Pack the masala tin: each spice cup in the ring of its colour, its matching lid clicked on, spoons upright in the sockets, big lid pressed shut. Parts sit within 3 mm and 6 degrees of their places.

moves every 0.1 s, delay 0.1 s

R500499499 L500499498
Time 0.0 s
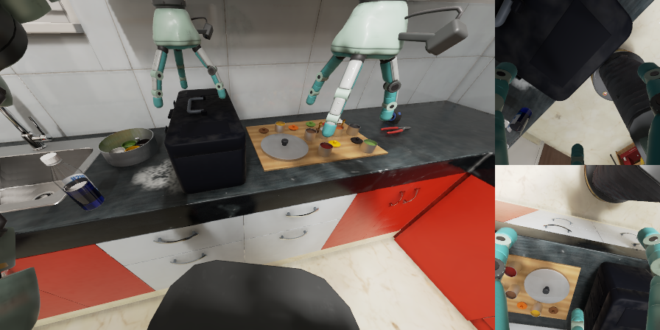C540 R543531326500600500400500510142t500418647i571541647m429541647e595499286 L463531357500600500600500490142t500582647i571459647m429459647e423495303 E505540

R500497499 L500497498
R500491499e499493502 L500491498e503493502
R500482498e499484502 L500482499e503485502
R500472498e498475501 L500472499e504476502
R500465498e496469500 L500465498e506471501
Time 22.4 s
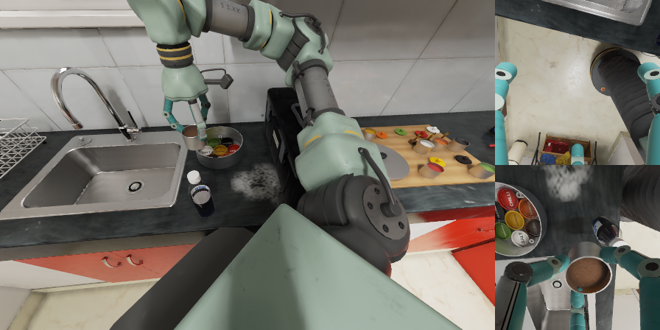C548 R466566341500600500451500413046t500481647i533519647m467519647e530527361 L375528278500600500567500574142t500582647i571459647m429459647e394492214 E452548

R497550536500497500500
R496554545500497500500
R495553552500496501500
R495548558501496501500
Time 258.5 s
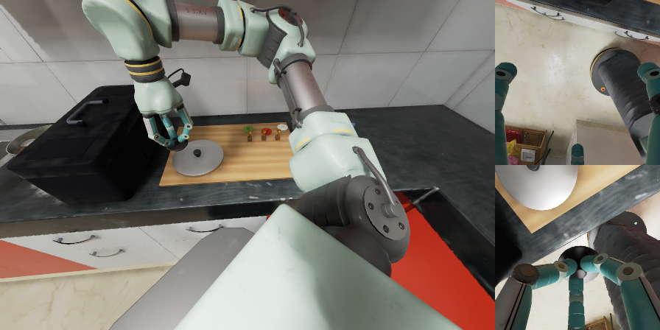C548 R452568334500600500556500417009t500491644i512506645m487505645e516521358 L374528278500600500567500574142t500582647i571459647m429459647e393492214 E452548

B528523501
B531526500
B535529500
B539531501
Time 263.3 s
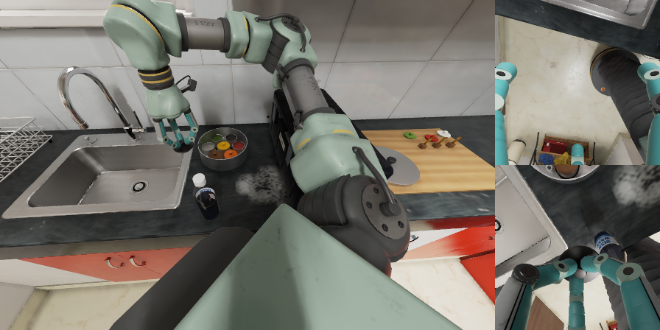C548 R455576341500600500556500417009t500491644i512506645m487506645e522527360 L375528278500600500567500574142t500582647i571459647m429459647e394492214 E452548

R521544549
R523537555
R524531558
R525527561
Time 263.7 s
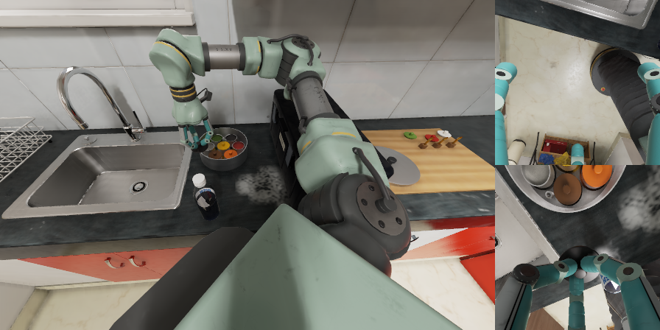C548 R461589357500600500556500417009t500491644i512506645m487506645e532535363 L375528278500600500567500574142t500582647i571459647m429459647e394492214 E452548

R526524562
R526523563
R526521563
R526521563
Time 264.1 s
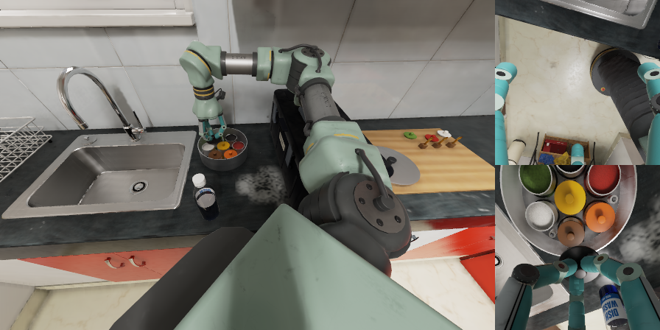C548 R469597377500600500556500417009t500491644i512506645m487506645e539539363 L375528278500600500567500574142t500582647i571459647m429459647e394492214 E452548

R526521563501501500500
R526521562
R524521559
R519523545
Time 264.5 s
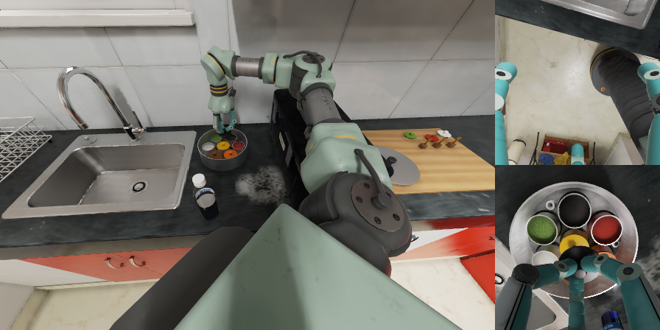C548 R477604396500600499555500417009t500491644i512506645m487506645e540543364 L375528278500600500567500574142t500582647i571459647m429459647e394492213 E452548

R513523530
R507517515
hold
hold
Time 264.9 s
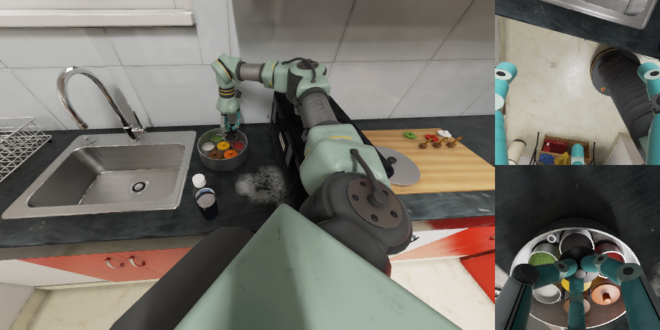C548 R480611404500600500555500417009t500491644i512506645m487506645e538546364 L375528278500600500567500574142t500582647i571459647m429459647e394492213 E452548

hold
hold
Rt500507497
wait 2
Rm520495489
Rt500506497i481496490m519496490
R500497498t500505497
Ri482496490m518496490
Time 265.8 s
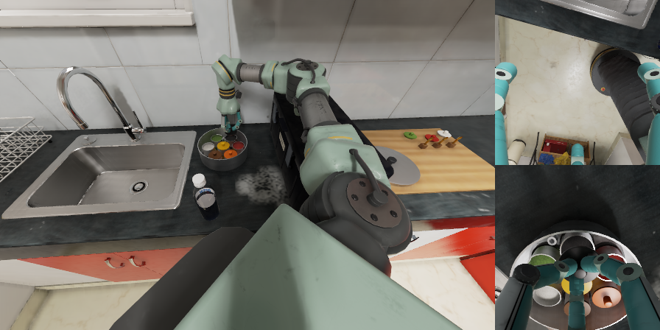C548 R480611405500600500555500416009t500491644i512506645m487506645e538546364 L375528278500600500567500574142t500582647i571459647m429459647e394492213 E452548

Rt500504497
R500498498
Rt500505497i481496490m519496490
Rt500507497i479494488m522494488
R500504499t500508496i477493486m523493486
R499514502
R499521503i478494487m522494487
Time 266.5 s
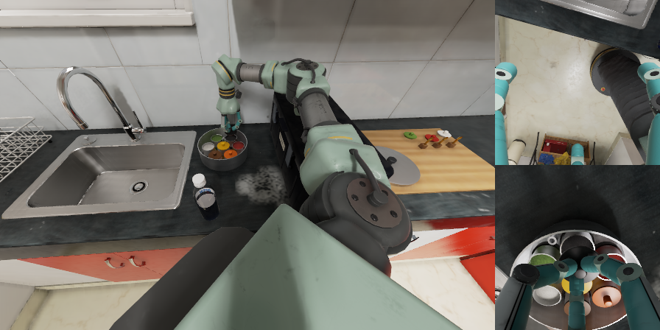C548 R480611405500600500555500417008t500491644i512506645m487506645e538547364 L375528278500600500567500574142t500582647i571459647m429459647e394492213 E452548

R499523502t500507496i479495488m521495488
R499520500
R500518499
R500514498t500506497
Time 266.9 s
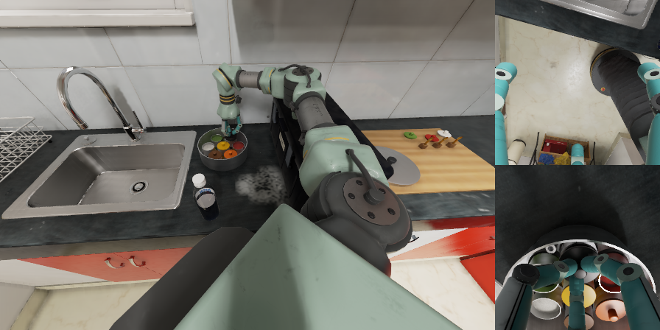C548 R479619406500600500555500417009t500491644i512506645m487506645e537550364 L375528278500600500567500574142t500582647i571459647m429459647e394492213 E452548

R500511498
hold
R500505499t500507496
R501500499t500508496i478494488m522494488
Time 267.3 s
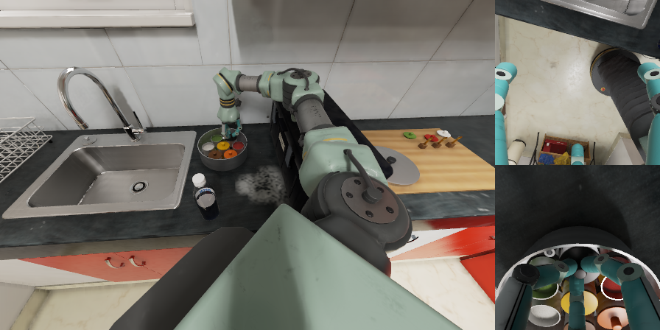C548 R479620406499600501555501417009t500491644i512506645m488506645e536551365 L375528278500600500567500574142t500582647i571459647m429459647e394492214 E452548

R501494499i477494487m522494487
R501490499t500508495i477493487m523494487
hold
Rt500508496m522494487
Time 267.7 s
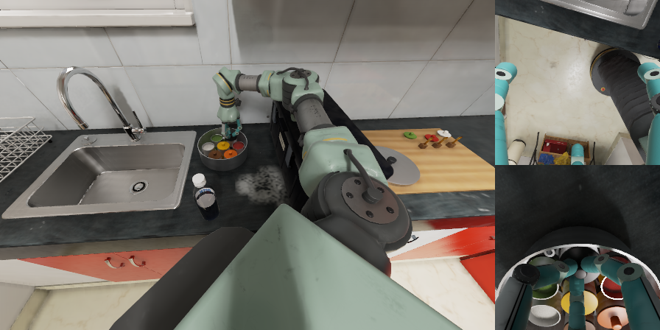C548 R479620406500600500555500417008t500491644i512507645m488506645e537550364 L375528278500600500567500574142t500582647i571459647m429459647e394492213 E452548

hold
Ri477493486m523494487
Ri477493487
Rt500507496i478494487m522494487 L500500499
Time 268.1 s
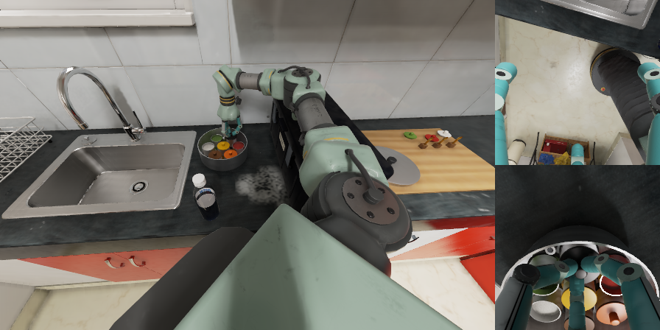C548 R479618406500600500555500416008t500491644i512507645m488506645e537550364 L375528278500600500567500574142t500582647i571459647m429459647e394492213 E452548

R500500498i478494488m521495488
R500504498t500506496i479494488
R500506498
Rt500506497
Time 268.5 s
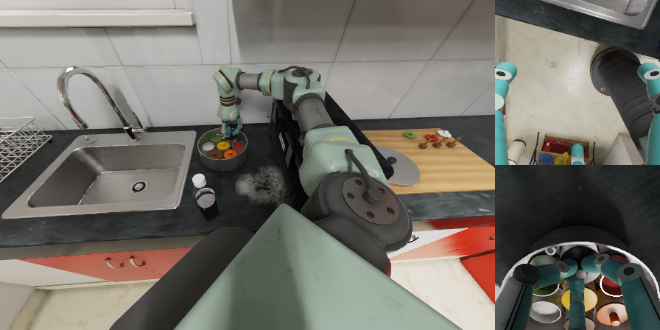C548 R479619406500600500555500417009t500491644i512507645m487506645e537551364 L375528278500600500567500574142t500582647i571459647m429459647e394492213 E452548

Ri477493487m522494488
Rt500508496m523494487
hold
Rt500502499i484497492m516497492
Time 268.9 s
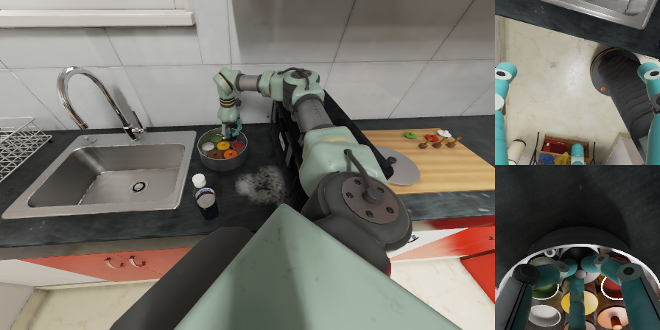C548 R479620406500600500555500417009t500491644i512507645m487506645e536551364 L375528278500600500567500574142t500582647i571459647m429459647e394492214 E452548

Rt500501499
Rt500501500i492498497m508499497
Rt500501500i499500500m501500500
Rt500499500i501501500m499501500
Rt500498500i502502500m498502500
Rt500497500i503502500m497502500
Rt500493500i505503500m496503500
R501499498t500492501i506504501m494505501
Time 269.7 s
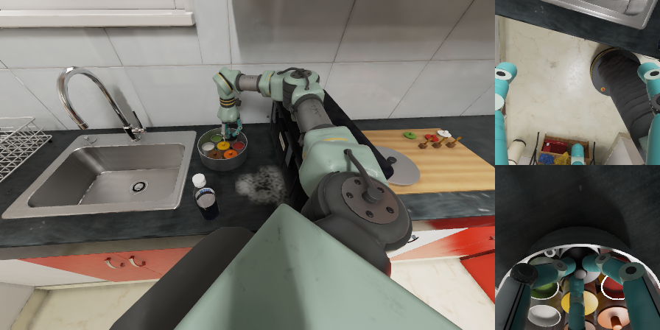C548 R479620406500600500555500417014t500488645i515508645m485507645e536551364 L375528278500600500567500574142t500582647i571459647m429459647e394492214 E452548

Rt500491502i506505502m494505502
Rt500492502i506505502m494505502
Rt500493502i505504502m495504502
R500492499t500499501i501501501m499501501
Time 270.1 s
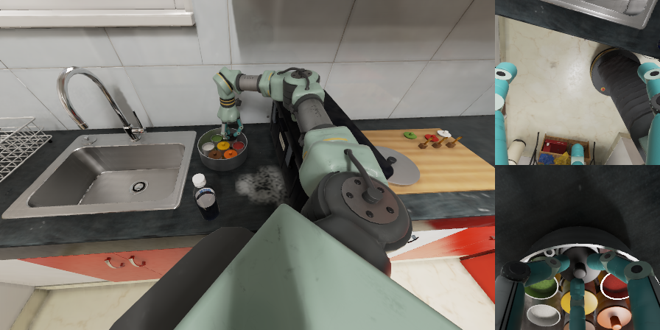C548 R479620406500600500555500416028t500479646i519511646m480511646e537551364 L375528278500600500567500574142t500582647i571459647m429459647e394492214 E452548

R500480499t500505498i494496498m506496498
R500465491t500513495i487492494m513492494
R499453478t500514494i483490491m517490491
R499451461t500495502i504502502m497502502
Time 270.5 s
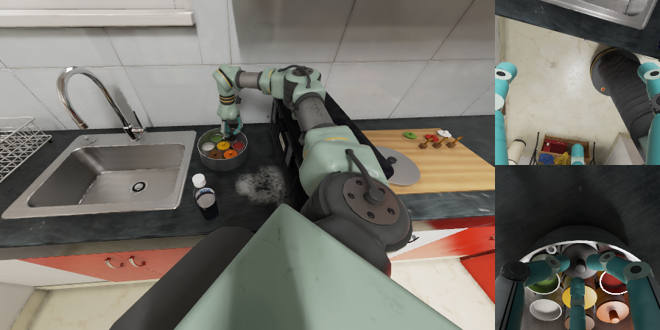C548 R479614405500600500555500416012t500486643i512507643m488507643e538547364 L375528278500600500567500574142t500582647i571459647m429459647e394492213 E452548

R499457446
R499465435i511506506
R499470430
R499472428m498501501
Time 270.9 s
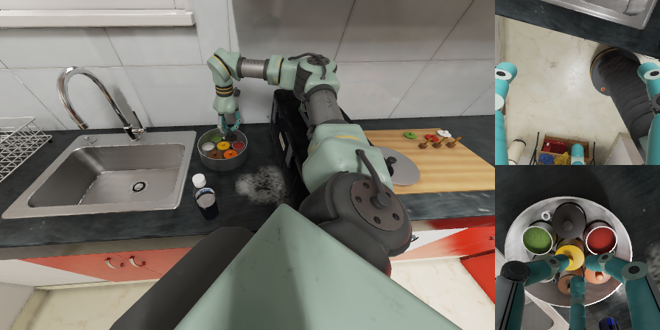C548 R479602389499600501555501417025t500479646i518510646m483510646e546542363 L375528278500600500567500574142t500582647i571459647m429459647e394492214 E452548

R499473428
R499473427
R498472427
R499469429
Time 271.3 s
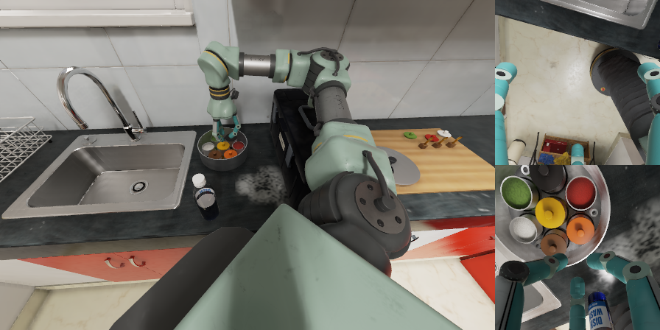C548 R478593367499600501555501417027t500478646i519510647m482511646e549539362 L375528278500600500567500574142t500582647i571459647m429459647e394492214 E452548

R498464431e488481499
R499459435e484476498
R499454439
R499455448
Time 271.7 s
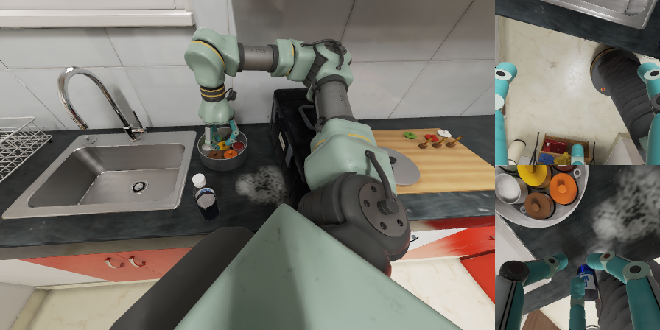C548 R478583347499600501555501416027t500478646i519510647m482511646e545532361 L375528278500600500567500574142t500582647i571459647m429459647e394492214 E452548

R499460458
R500471471
R500482483
hold
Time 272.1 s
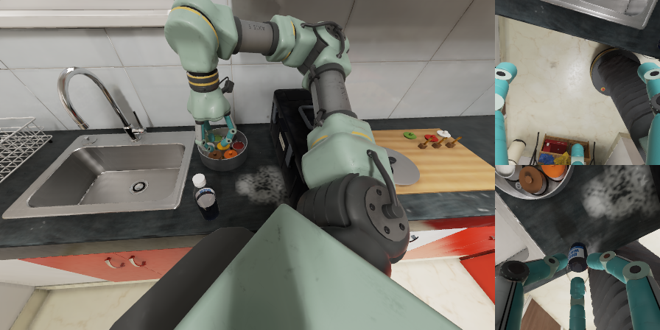C548 R477572335500600501555501416027t500478646i519510647m482511646e541526361 L375528278500600500567500574142t500582647i571459647m429459647e394493214 E452548

hold
hold
hold
hold
B497497500
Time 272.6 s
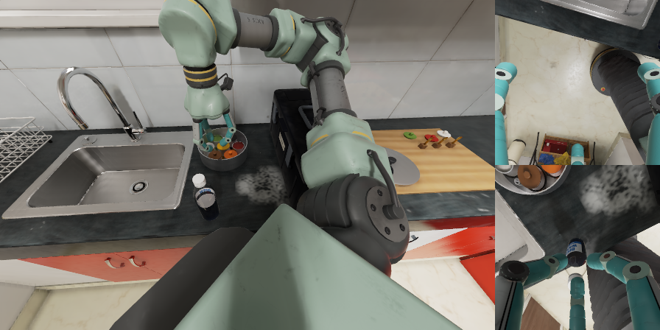C548 R477570334500600500555500416027t500478646i519510647m482511646e540526360 L375528278500600500567500574142t500582647i571459647m429459647e394492214 E452548

B492492500
B486487501
B480481501
B474475500
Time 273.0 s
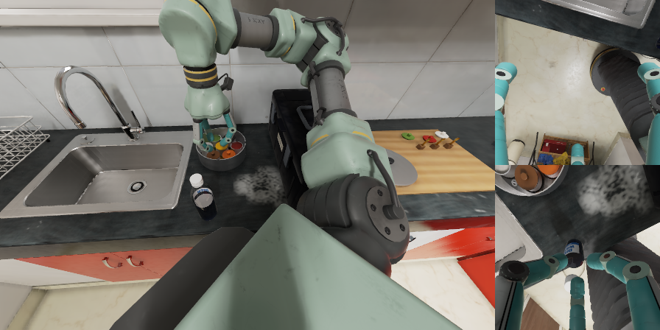C548 R478570333500600500555500416027t500478646i519510647m482511646e544526360 L375528278500600500567500574142t500582647i571459647m429459647e397492213 E452548

B469470500
B465466501
B461462501
B457459501
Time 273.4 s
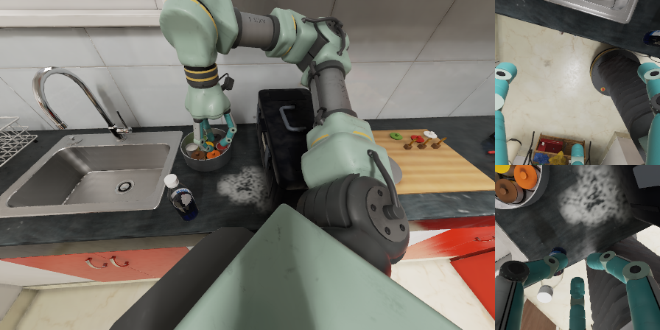C548 R478570333500600500555500416027t500478646i519510647m482511646e544526360 L375528278500600500567500574142t500582647i571459647m429459647e397492214 E452548

B453456501
B451453501
B449451501
B448450501
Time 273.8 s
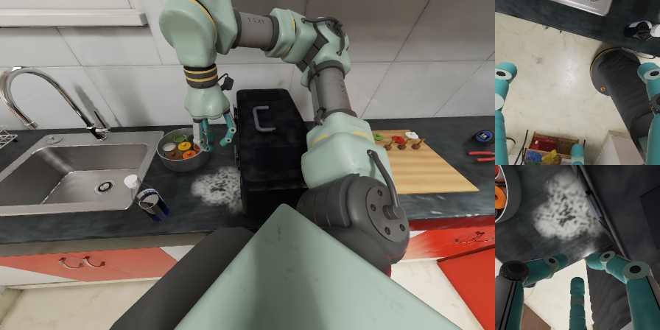C548 R478570333500600500555500416027t500478646i519510647m482511646e545526361 L375528278500600500567500574142t500582647i571459647m429459647e398492214 E452548

B447449501
B447449501
B448451501
B450452501
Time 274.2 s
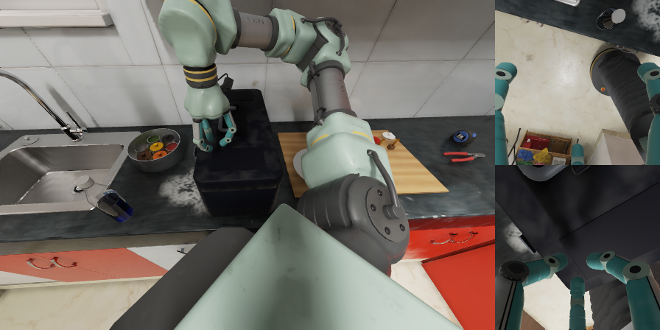C548 R477570334500600500555500417027t500478646i519510647m482511646e544526360 L375528278500600500567500574142t500582647i571459647m429459647e397492214 E452548

B452454501
B455457501
B458460501
B462464501
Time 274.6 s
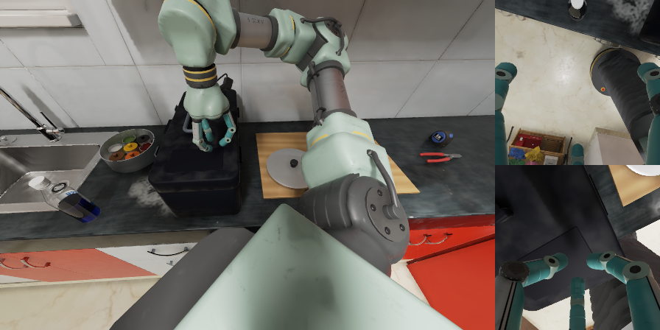C548 R477570334500600500555500417027t500478646i519510647m482511646e542526360 L374528278500600500567500574142t500582647i571459647m429459647e396493214 E452548

B467468501
B472473501
B477478501
B482483500
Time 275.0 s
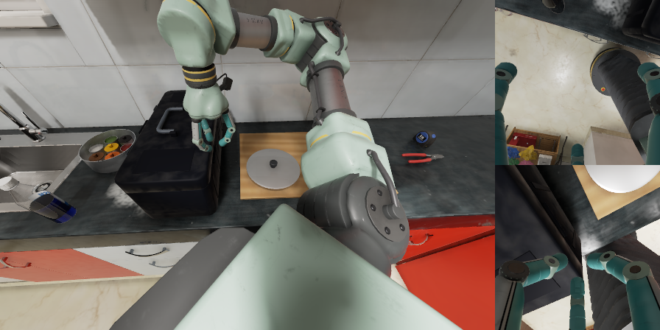C548 R476570334500600500555500417027t500478646i519510647m482511646e540526360 L374528278500600500567500574142t500582647i571459647m429459647e394493214 E452548

B488489500
B494495500
hold
hold
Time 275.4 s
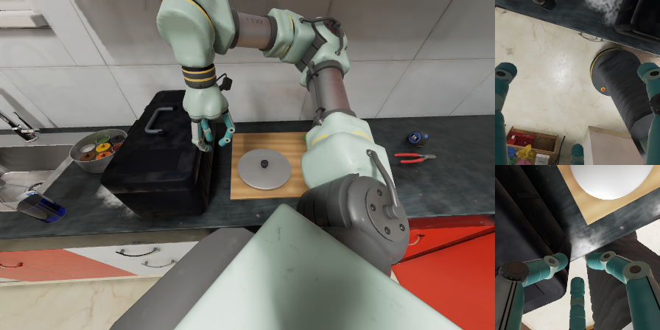C548 R476570334500600500555500417027t500478646i519510647m482511646e539526360 L374528278500600500567500574142t500582647i571459647m429459647e392493214 E452548

hold
hold
hold
hold
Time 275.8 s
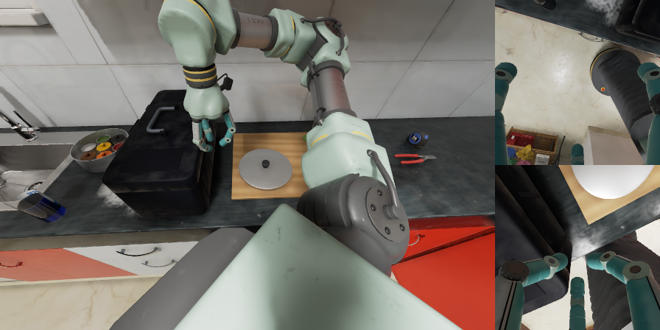C548 R477570334500600500555500417027t500478646i519510647m482511646e541526360 L375528278500600500567500574142t500582647i571459647m429459647e394492214 E452548

hold
hold
R508505506
R519512514
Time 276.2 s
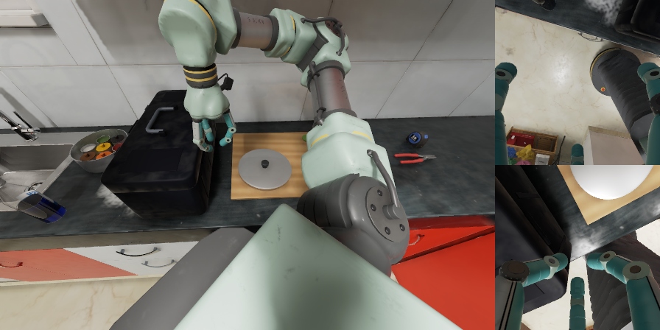C548 R477570334500600500555500417027t500478646i519510647m482511646e541526360 L375528278500600500567500574142t500582647i571459647m429459647e394493214 E452548

R533522525
R543528532
R549532538
R551532540
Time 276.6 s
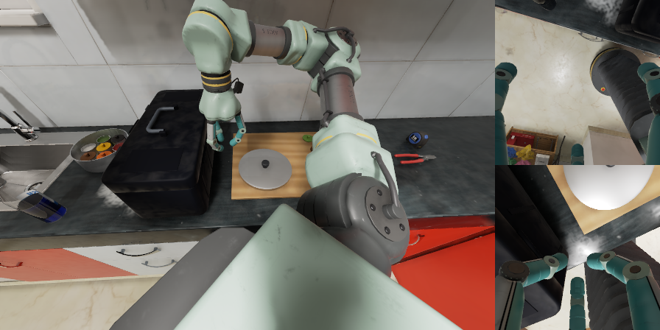C548 R487577342500600500555500416027t500478646i519510647m482511646e556533359 L375528278500600500567500574142t500582647i571459647m429459647e394492214 E452548

R552530541
R553527542 L500499498
R555523543
R556520543500501499500
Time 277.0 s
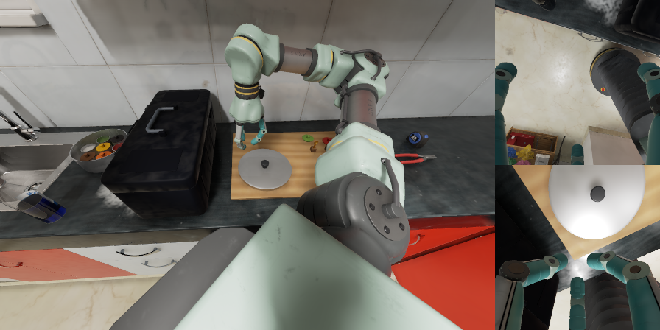C548 R503587355499600500555500417027t500478646i519510647m482511646e574543354 L375528278500600500567500574142t500582647i571459647m429459647e393492214 E452548

R557517544
R557516544
R557515545
R557515544
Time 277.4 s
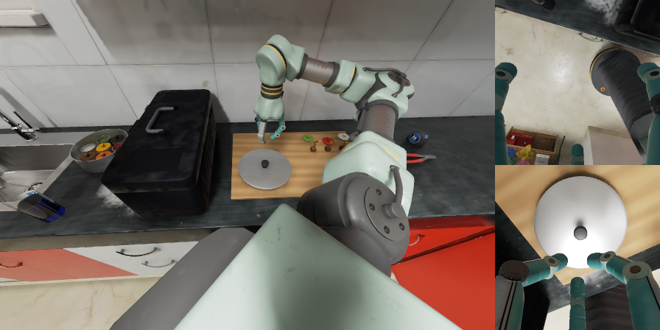C548 R520593369500600499554500416027t500478646i519510647m482511646e586550347 L375528278500600500567500574142t500582647i571459647m429459647e393492214 E452548

R557514545
R557514545
R558514545
R558514545
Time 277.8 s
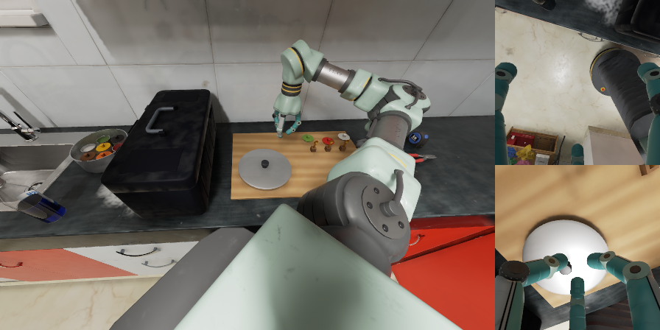C548 R537598384500600499554499416027t500478646i519510647m482511646e593553341 L374528278500600500567500574142t500582647i571459647m429459647e393493214 E452548

R558514544e504505495
R557514544e500503499
R557514544e495501503
R556515544
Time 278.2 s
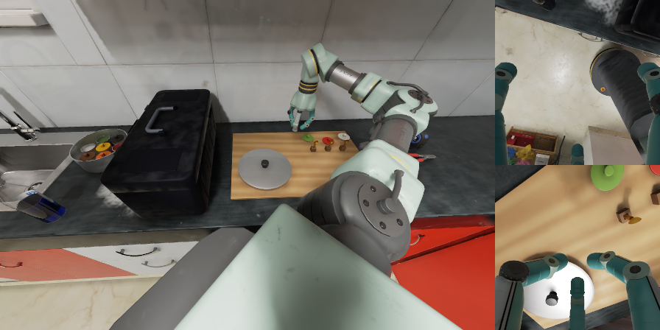C548 R555602398500600499554499416027t500478646i519510647m482511646e594554340 L374527278500600500567500574142t500582647i571459647m429459647e393492214 E452548

R553520542
R548527537
R535530527
R521530516
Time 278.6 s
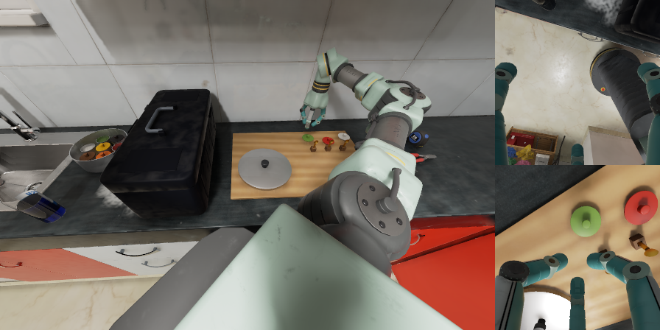C548 R571610411500600499554499416027t500478646i519510647m482511646e590553344 L374527278500600500567500574142t500582647i571459647m429459647e393492214 E452548

R510521507
hold
hold
R500500499501501500500
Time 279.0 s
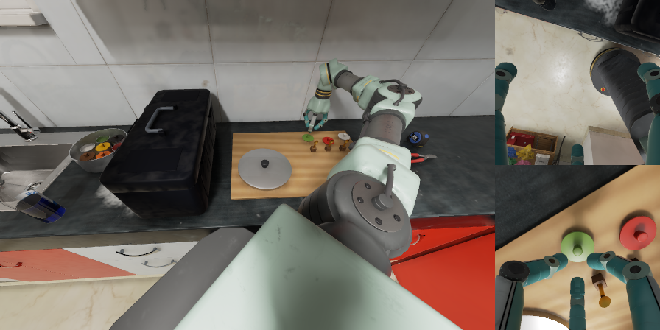C548 R575616414500600499554499416027t500478646i519510647m482511646e588553345 L374528278500600500567500574142t500582647i571459647m429459647e393492214 E452548

hold
hold
R500498498
R500499498
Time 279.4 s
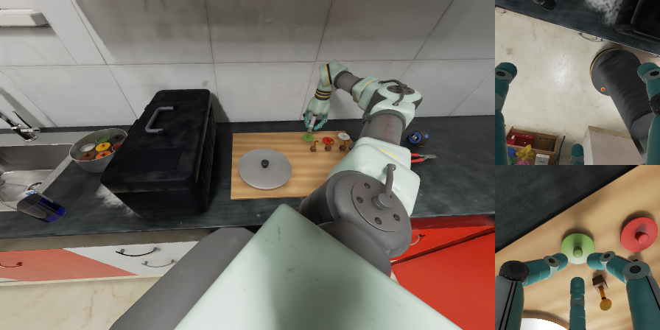C548 R575617414500600500554500416027t500478646i519510647m482511646e588553345 L374527278500600500567500574142t500582647i571459647m429459647e393492214 E452548

R500506498
R500514498
R500521498
R500524499
R500523498
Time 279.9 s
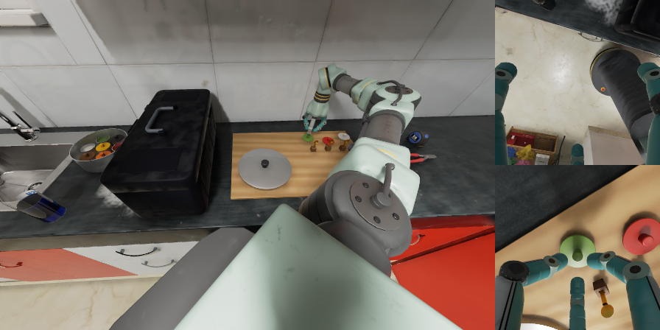C548 R575622414500600500554500416027t500478646i519510647m482511646e588554345 L374527278500600500567500574142t500582647i571459647m429459647e393492214 E452548

R500518498
R500510498
hold
hold
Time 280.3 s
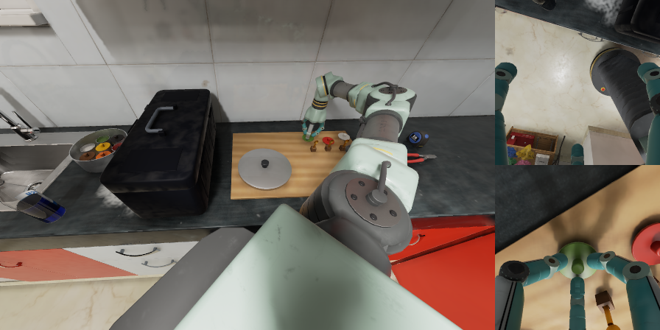C548 R575628414500600500554500416027t500478646i519510647m482511646e587554346 L374528278500600500567500574142t500582647i571459647m429459647e393492214 E452548

hold
hold
Rt500504500i496498500m504498500
hold
Rt500504500i496498500m504498500
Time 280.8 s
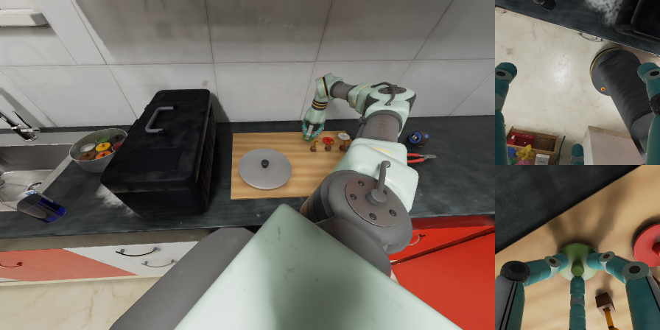C548 R575628414500600500554500416022t500481646i516509647m484509647e587554346 L374527278500600500567500574142t500582647i571459647m429459647e393492214 E452548

Rt500504500i496498500m504497500
Rt500504500i496498500m504498500
Rt500502500i497498499m503498499
Rt500508496i489494494m511494494
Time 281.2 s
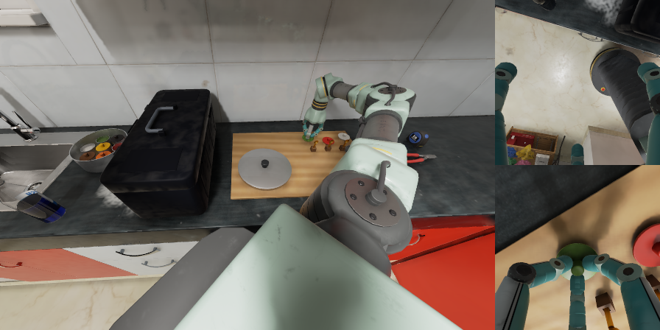C548 R575628414500600500554500416014t500485647i513507647m487507647e587554346 L374527278500600500567500574142t500582647i571459647m429459647e393492214 E452548

Rt500512494i483491490m516491490
R500491499i485492491
R500478499t500512494i484491490m516491490
R499460498
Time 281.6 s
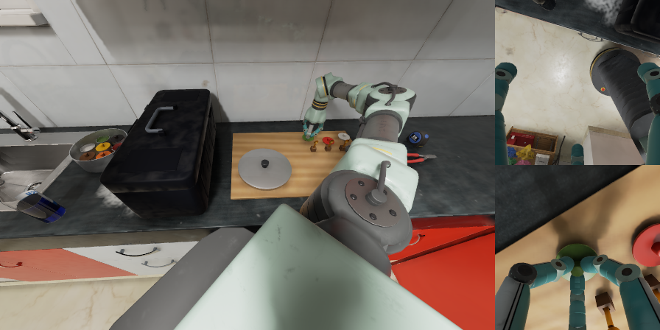C548 R575626414500600500554500416010t500487645i511506646m489506645e587554345 L374527278500600500567500574142t500582647i571459647m429459647e393492214 E452548

R499444497
R491438491500501500500
R478443480500504500500
R463455469500507500500
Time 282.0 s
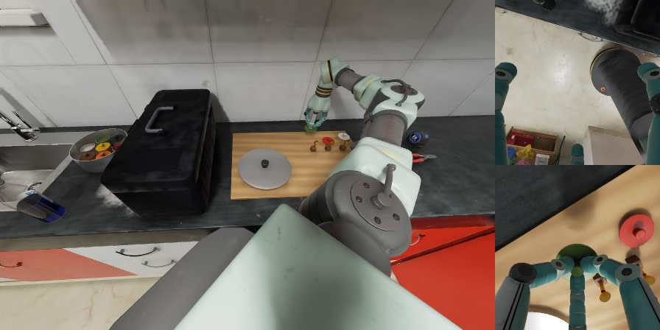C548 R573609413500600500553500415010t500487645i511506646m489506645e590553344 L374527278500600500567500574142t500582647i571459647m429459647e393492214 E452548

R452468460500509500500
R446477455500510500500
R443482453499510500500
R442484452499510500500
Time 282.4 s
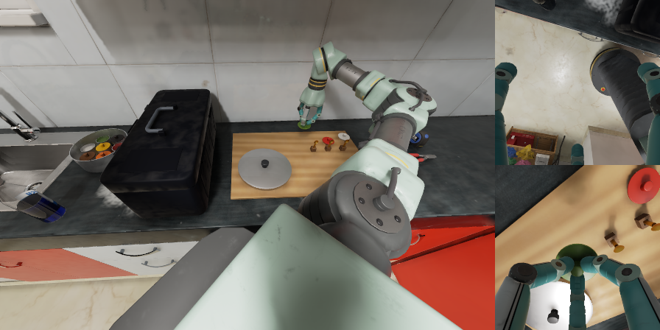C548 R557601400500600501544501410010t500487645i511506646m489506645e594553340 L374527278500600500567500574142t500582647i571459647m429459647e393492214 E452548

R442485452499510500500
R441485452499511500500
R441485451499511500500
R441485451499511500500
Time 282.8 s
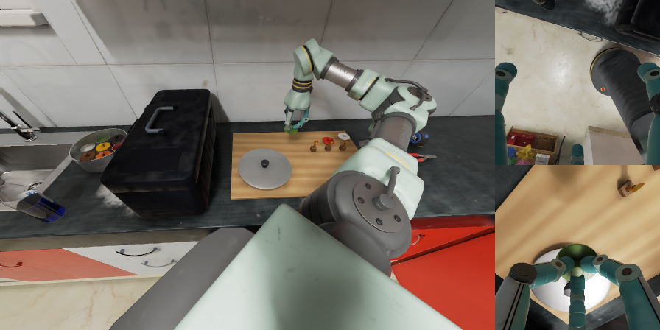C548 R539596386501600500534500406010t500487645i511506646m489506645e592552342 L374528278500600500567500574142t500582647i571459647m429459647e393492214 E452548

R442485451500510501500
R442485452500510501500
R442485452499510501500e468485522 Le500501504
R442485452499511500500
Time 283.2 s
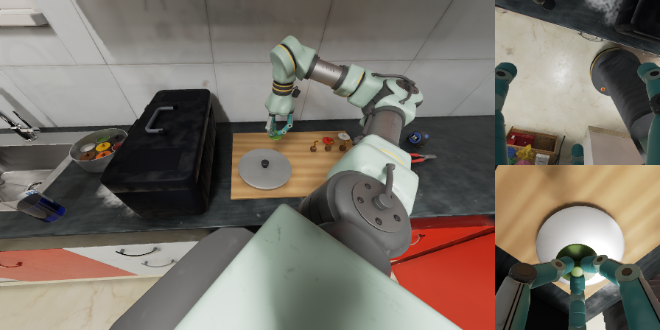C548 R520592372500600501523501403010t500487645i511506646m489506645e585549348 L374528278500600500567500574142t500582647i571459647m429459647e394492214 E452548

R442484452499511500500
R443482452500512500500
R444478453500512500500
R445473454500511501500
